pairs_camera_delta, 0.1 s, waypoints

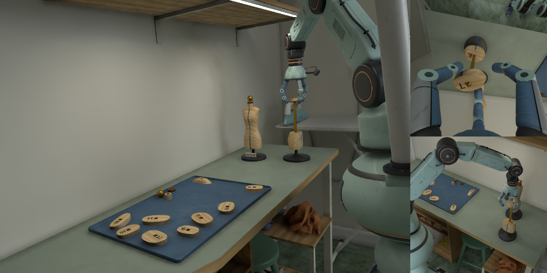R 407 -164 1416, 8 98 20, -83 18 -53, 62, tips 0 -41 147, 32 18 146, -35 20 147. Base. Camera 419, -9 -98 -19

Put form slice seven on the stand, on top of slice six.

position x=+0 y=+4 z=-1 rotation rx=+5.1 ry=-0.9 rz=+0.0 grip=+1 thumb thumb_x=+0 thumb_y=+1 thumb_z=+0 index index_x=+1 index_y=+0 index_z=+0 middle middle_x=+0 middle_y=+0 middle_z=+0 | base forward=+1 left=+0 turn_left=+0.0
